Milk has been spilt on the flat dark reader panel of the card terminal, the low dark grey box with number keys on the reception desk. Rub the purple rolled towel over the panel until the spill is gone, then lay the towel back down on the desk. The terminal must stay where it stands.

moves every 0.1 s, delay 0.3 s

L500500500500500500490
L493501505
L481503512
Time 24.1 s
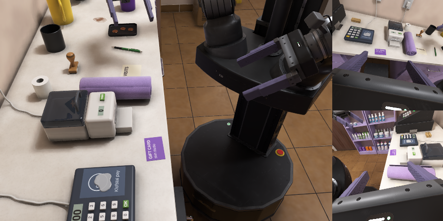C545 R473620474528546416406496467110e530573566 L545611388418557506505497600110e670555429

L470505518499501500500
L464505522
R501499499 L461506525499501501500
L459508526499502501500
L459509526499502501500
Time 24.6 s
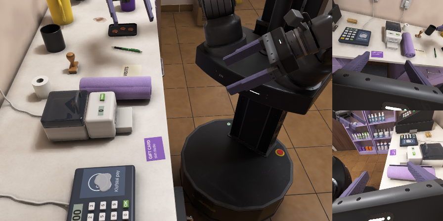C545 R473620475528547416406496467110e530573566 L535613394419558506506498600100e665552426

R500500500 L459509527498501501500
L460511528498500500500
L461512527499500499500
L461513527499499498500
L462514527499498496500
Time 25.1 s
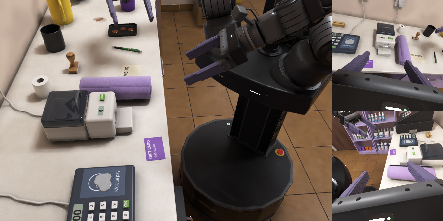C545 R473620474528547416406496467110e530573566 L509619410419558507509500600100e639542417

L463516527500498495500
L463516528500497495500
L464518527500496494500
L466521527500496494500
L468522527500496494500
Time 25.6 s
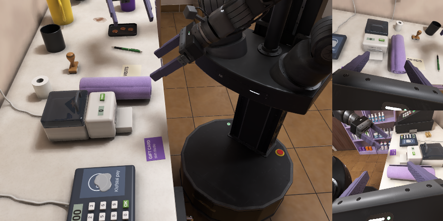C545 R473620474528547416406496467110e530573566 L487629425424565504505500600100e610538427

L470523525500497495500
L474521522500498496500
L479519518500498498500
L486513513500499499500
hold
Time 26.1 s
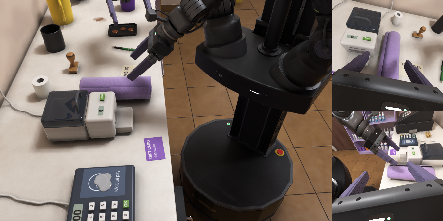C545 R473620475528547416406496467110e530573566 L470642439433574500499500600100e586547453

hold
hold
hold
hold
hold
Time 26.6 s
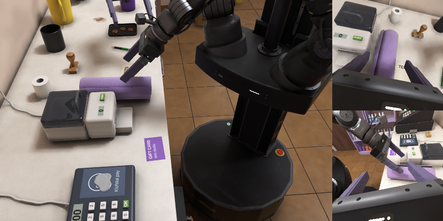C545 R473620474528547416406496467110e530573566 L466645442433575499498500600100e582550457

L502499499
hold
hold
L500501500
L494511499500499501500
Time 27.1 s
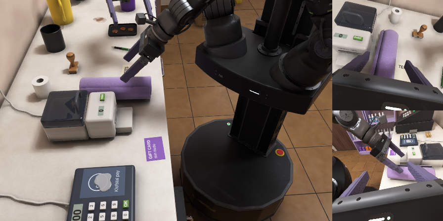C545 R473620474528546416406496467110e530573566 L466645442433574499498500600100e582550456

L489522499
L486528498
L485529498500500502500
L486527499
L489522499
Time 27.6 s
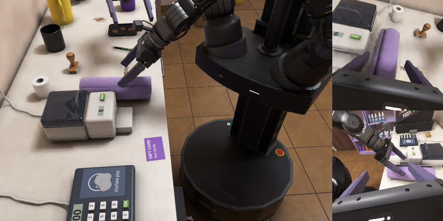C545 R473620475528546416406496467110e530573566 L462654442433574498497500600100e575554453

L491518500
L493514499
L497508499
hold
L501499500
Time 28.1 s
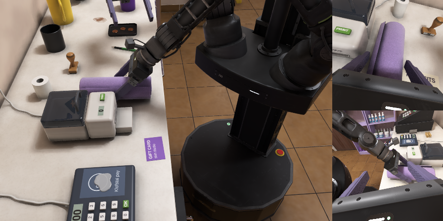C545 R473620474528547416406496467110e530573566 L456666441432573498497500600100e567559443

hold
L501500500500499500460
L501500500500499500460
L501499500500500500460
hold
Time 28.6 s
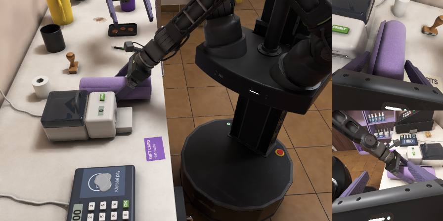C545 R473620474528546416406496467110e530573566 L455667441432573498497500600100e565561442

hold
L501500500500500500460
L501500500500500500460
L502500500500500500490
L502500500500500500490
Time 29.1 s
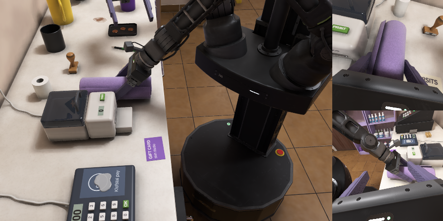C545 R473620474528546416406496467110e530573566 L455667441432573498497500600079e565561442

L501500499500500500490
L501500499500500500490
L501500499500500500490
hold
hold
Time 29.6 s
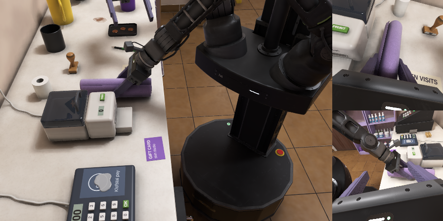C545 R473620474528546416406496467110e530573566 L455667441432573498497500600054e565561442

hold
hold
L503488500500500500493
L506475500500500500504
L508463500
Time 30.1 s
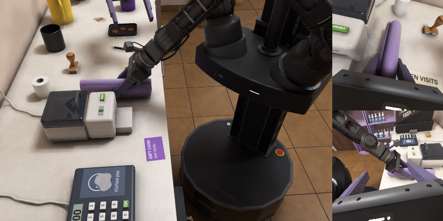C545 R473620474528546416406496467110e530573566 L455667441432573498497500600046e565561442

L509456499
L510450498499499501500
L511448495
L513451486499499502500
L514457475
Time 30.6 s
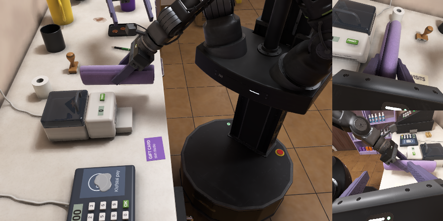C545 R473620474528546416406496466110e530573566 L459647441432573498497500600045e577554457

L514469462499499502500
L514482453
L514491448499499502500
L513497446
L510499446498499501500
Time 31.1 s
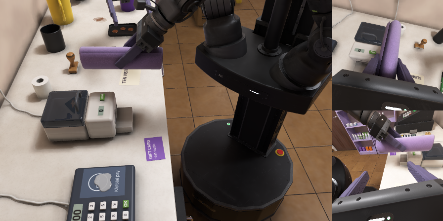C545 R473620474528546416406496467110e530573566 L466627425429571496496502600045e588546453

L509500447
L507500447499499500500
L504501446499499500500
L502501446499499499500
L501502446499499499500
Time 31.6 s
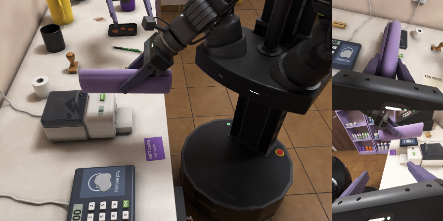C545 R473620474528546416406496467110e530573566 L472627395429570493494504600045e589544434

L500505448499499499500
L498509449499499499500
L495518454499499499500e476521479
L493529460499499499500
L492537472499499499500
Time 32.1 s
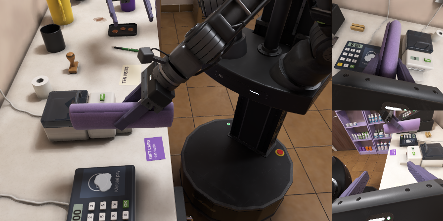C545 R473620474528547416406496467110e530573566 L471631366431572491493506600045e580551421

L493540483
L494536491
L495528496
L498515499
L500503500
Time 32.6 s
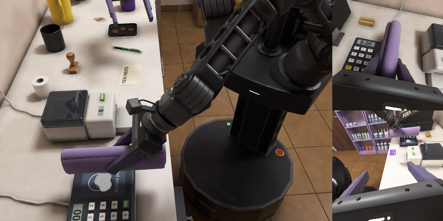C545 R473620474528547416406496467110e530573566 L467650351433573490492507599045e569564410

L501499501
hold
hold
hold
hold
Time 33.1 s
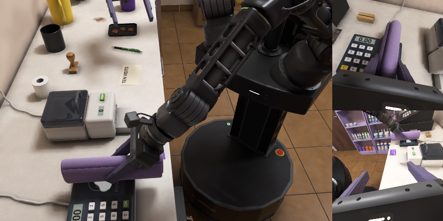C545 R473620474528546416406496467110e530573566 L466655351432573490492507599045e568566408

L502498501
hold
hold
hold
L500501500
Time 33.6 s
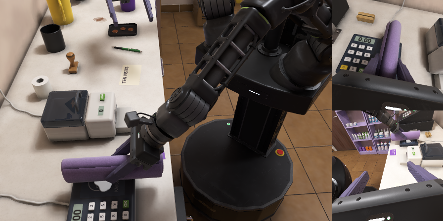C545 R473620474528546416406496467110e530573566 L466655351432573490492507599045e568566409

L498505499
L496505499
L495503499
L493500504
L491500512
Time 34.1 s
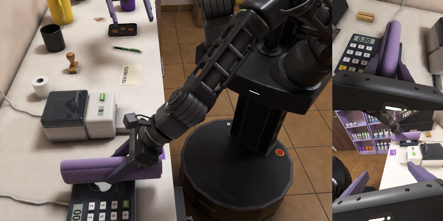C545 R473620474528547416406496467110e530573566 L465657351432573490492507599045e567567408

L487500514
L482500509
L480500500
L481500491
L488500484
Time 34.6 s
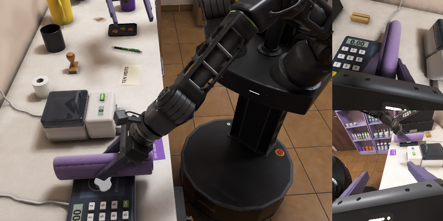C545 R473620474528546416406496467110e530573566 L457658355433573490492507599045e562571411

L496500481
R502499500 L506499482
L515500485
L521499491
L524500500
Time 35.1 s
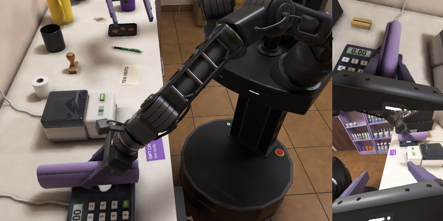C545 R473620474528547416406496467110e530573566 L452659347433573490492507599045e559580407

L521500509
L515501516
L507501519
L497501519
L488501515
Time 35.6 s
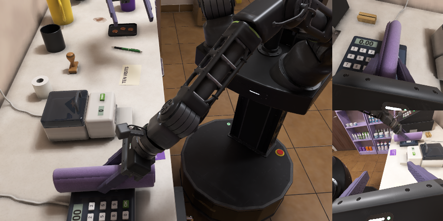C545 R473620474528546416406496467110e530573566 L462659349432573489492507599045e565571406

L481501509
L479501501
L481501492
L487501484
L496501480
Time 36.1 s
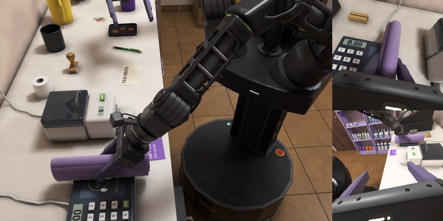C545 R473620474528547416406496467110e530573566 L455659355433573490492507599045e561574410

L506501479
L515501482
L521501489
L525500498
L523500507
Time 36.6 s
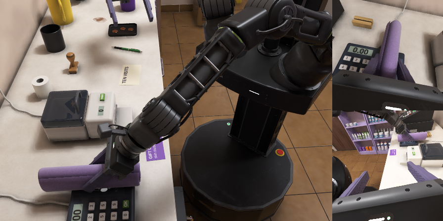C545 R473620474528547416406496467110e530573566 L453659347433573490492507599045e559580406

L516501515
L509501515500500500500
L504501508
L502501502
hold
